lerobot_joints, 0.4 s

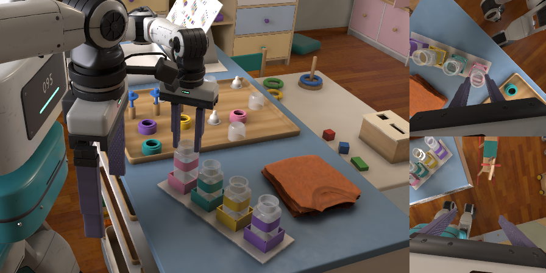R joints -12 135 45 122 -40 85 -127, 301 -219 323, 0 0 -100, 0 -100 0, 128. L joints 76 57 -69 122 -92 102 -41, 381 238 131, 0 0 -100, -97 24 0, 43. Torso joints 296. Base. Camera 452 -757 760, -2 85 -52, 100 6 5
{"right_j1.pos": -12.0, "right_j2.pos": 134.5, "right_j3.pos": 44.8, "right_j4.pos": 122.4, "right_j5.pos": -40.1, "right_j6.pos": 85.4, "right_j7.pos": -126.7, "right_grip.pos": 100, "left_j1.pos": 75.7, "left_j2.pos": 56.9, "left_j3.pos": -69.4, "left_j4.pos": 121.6, "left_j5.pos": -92.1, "left_j6.pos": 101.5, "left_j7.pos": -40.8, "left_grip.pos": 34, "t1.pos": 296.0, "forward.pos": 0.0, "left.pos": 0.0, "turn_left.pos": 0.0}

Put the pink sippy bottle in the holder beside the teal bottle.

{"right_j1.pos": -12.1, "right_j2.pos": 134.6, "right_j3.pos": 44.8, "right_j4.pos": 122.4, "right_j5.pos": -40.1, "right_j6.pos": 85.4, "right_j7.pos": -126.7, "right_grip.pos": 100, "left_j1.pos": 74.0, "left_j2.pos": 57.3, "left_j3.pos": -70.2, "left_j4.pos": 121.9, "left_j5.pos": -94.0, "left_j6.pos": 99.8, "left_j7.pos": -41.1, "left_grip.pos": 26, "t1.pos": 296.0, "forward.pos": -0.3, "left.pos": 0.0, "turn_left.pos": 0.0}
